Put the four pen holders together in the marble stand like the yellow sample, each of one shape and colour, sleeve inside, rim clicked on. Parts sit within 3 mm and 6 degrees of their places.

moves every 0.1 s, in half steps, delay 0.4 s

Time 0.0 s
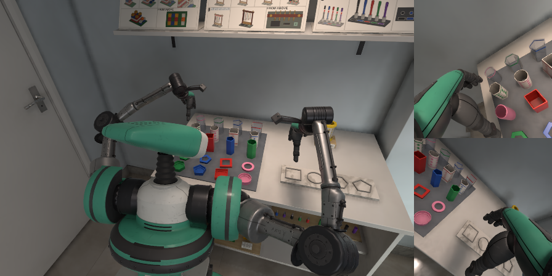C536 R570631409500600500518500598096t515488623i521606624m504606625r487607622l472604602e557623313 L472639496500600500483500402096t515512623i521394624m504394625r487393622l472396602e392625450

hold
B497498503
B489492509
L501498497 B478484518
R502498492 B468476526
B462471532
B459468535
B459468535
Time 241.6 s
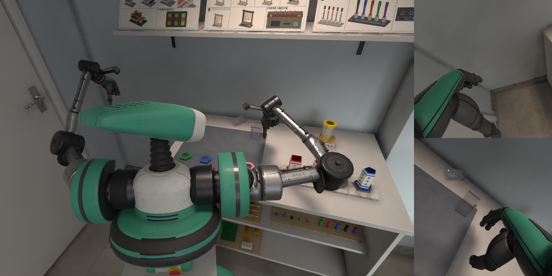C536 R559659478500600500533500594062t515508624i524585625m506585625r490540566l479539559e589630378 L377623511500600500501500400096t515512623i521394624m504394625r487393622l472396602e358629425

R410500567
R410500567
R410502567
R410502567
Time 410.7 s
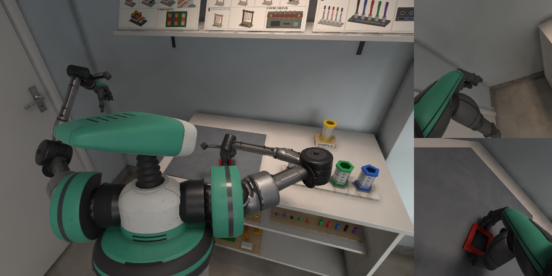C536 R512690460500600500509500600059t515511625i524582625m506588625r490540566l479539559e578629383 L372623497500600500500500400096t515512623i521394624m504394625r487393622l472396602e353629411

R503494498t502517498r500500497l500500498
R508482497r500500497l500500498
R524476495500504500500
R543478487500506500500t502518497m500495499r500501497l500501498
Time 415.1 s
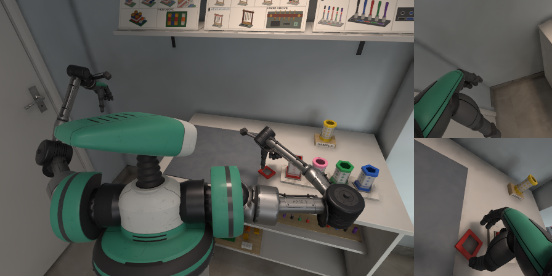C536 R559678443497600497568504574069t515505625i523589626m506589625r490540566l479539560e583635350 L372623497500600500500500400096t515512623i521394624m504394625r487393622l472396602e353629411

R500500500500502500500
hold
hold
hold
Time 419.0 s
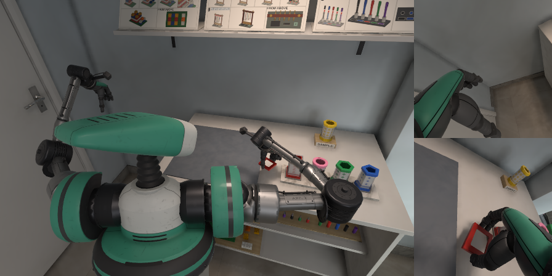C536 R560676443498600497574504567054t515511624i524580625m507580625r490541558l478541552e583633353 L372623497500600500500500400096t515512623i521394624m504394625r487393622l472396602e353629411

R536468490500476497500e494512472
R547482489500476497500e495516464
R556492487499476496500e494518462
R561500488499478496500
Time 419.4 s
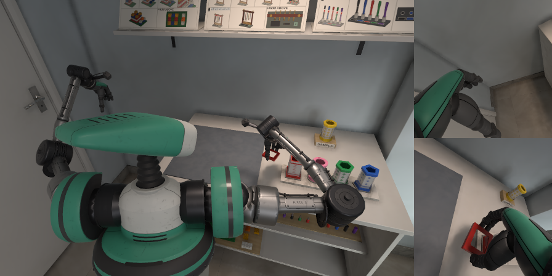C536 R562663442501600496561502579054t515511624i524580625m507580625r490542556l478542551e583635350 L372623497500600500500500400096t515512623i521394624m504394625r487393622l472396602e353629411

R561502488500478497500
R559502488500478497500
R553502487502482496500
R541504491500490497500
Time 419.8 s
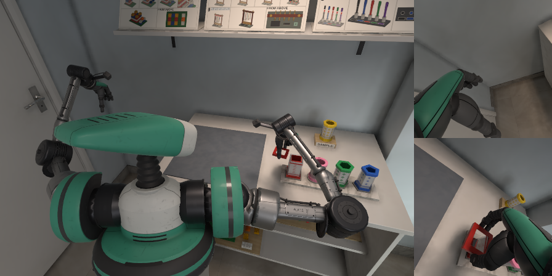C536 R572660440504600496546501589054t515511624i524580625m507580625r490542556l478542551e582638343 L372623497500600500500500400096t515512623i521394624m504394625r487393622l472396602e353629411

R528506494
R515504496
hold
hold
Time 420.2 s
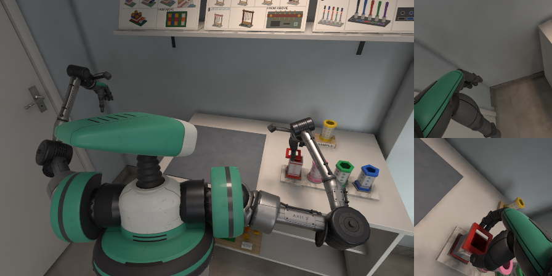C536 R584660437507600498533500594054t515511624i524580625m507580625r490542556l478542551e580640336 L372623497500600500500500400096t515512623i521394624m504394625r487393622l472396602e353629411

hold
R500504500
R501510502e498508501
R502514499
R502512499
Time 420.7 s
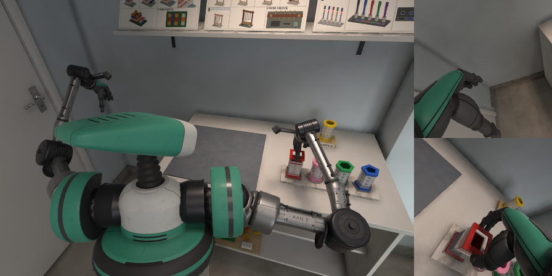C536 R587661436507600497533500595054t515511624i524580625m507580625r490542556l478542551e580640335 L372623497500600500500500400096t515512623i521394624m504394625r487393622l472396602e353629411

R500512500
R500512500
R499510498
R500506500t501514499i500492499m499493499
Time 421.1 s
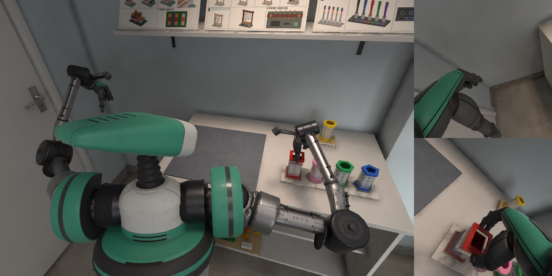C536 R587663436507600497533500595054t515511624i524580625m507580625r490542556l478542551e580642335 L372623497500600500500500400096t515512623i521394624m504394625r487393622l472396602e353629411

Rt500505500i500497500m500498500
R500500500t500499500i500501500m500501500
Rt500499500i500502500m500501500
Rt500498500i500502500m500502500
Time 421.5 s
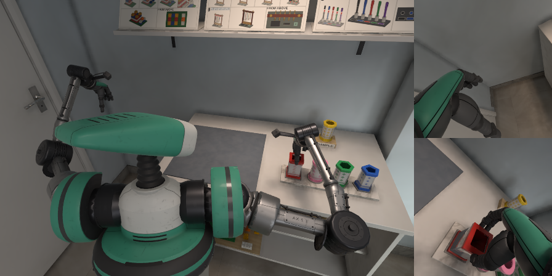C536 R587666436507600497533500595054t515511624i524580625m507580625r490542556l478542551e580642334 L372623497500600500500500400096t515512623i521394624m504394625r487393622l472396602e353629411

Rt500498500i500502500m500502500
Rt500495500i500506500m500506500r500499502l500499501
Rt500496500i500506500m500506500r500497503
Rt500498500i500505500r500499506l501498505
Rr500499504l501499504
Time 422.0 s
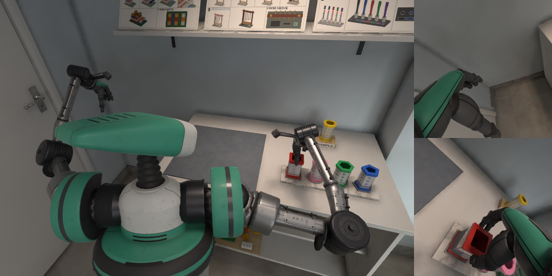C536 R587666437507600497533500595058t515508625i524582625m507582625r490542556l478542551e580642334 L372623497500600500500500400096t515512623i521394624m504394625r487393622l472396602e353629411

Rr500500503l501499506
R500490500r500501504
R499482498r500500504l500499504
R499478496503500508500l500500502
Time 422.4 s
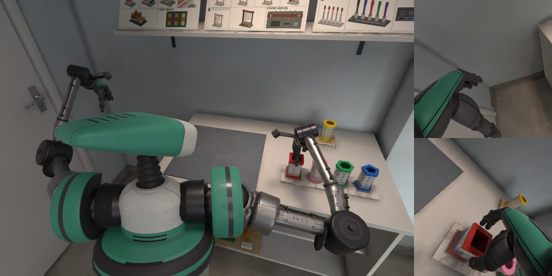C536 R587666437507600497533500595068t515505625i524588625m507588625r490540559l478541552e580642334 L372623497500600500500500400096t515512623i521394624m504394625r487393622l472396602e353629411

R501484492505500514500l500500501
R502490493504500512500r500500501
R500496497
hold
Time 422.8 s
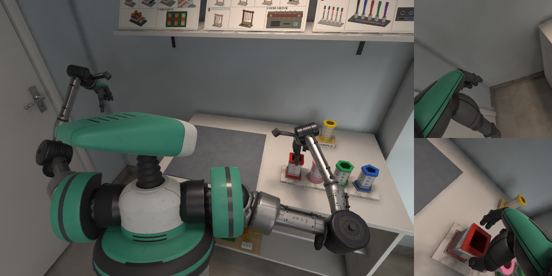C536 R587664436507600497533500595068t515505625i524588625m507588625r490541564l479539558e580641334 L372623497500600500500500400096t515512623i521394624m504394625r487393622l472396602e353629411

Rt500502500i500497500m500497500
Rt500508500i500492500m500492500
Rt500511500i500488500m500488500
Rt500511500i500488500m500488500
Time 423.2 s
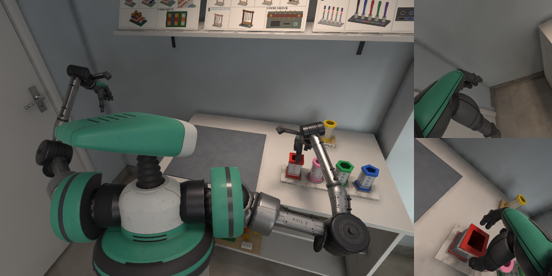C536 R587662435500600500533500595068t515505625i524588625m507588625r490540566l478539559e579642333 L372623497500600500500500400096t515512623i521394624m504394625r487393622l472396602e353629411

Rt500510500i500488500m500488500
Rt500510500i500495500m500495500
Rt500500499
Rt500503499i499496499m500497499
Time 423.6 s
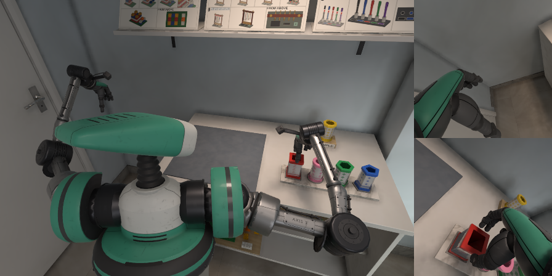C536 R587662436500600500533500595051t515513625i524579625m507579625r490540566l479539559e579642333 L372623497500600500500500400096t515512623i521394624m504394625r487393622l472396602e353629411

Rt500501500i500498500m500498500
Rt500503500i500498500
Rt501509498i500496499m499497499r500500498l500500498
Rt500501500i499500500m499500500r499500500l501500500
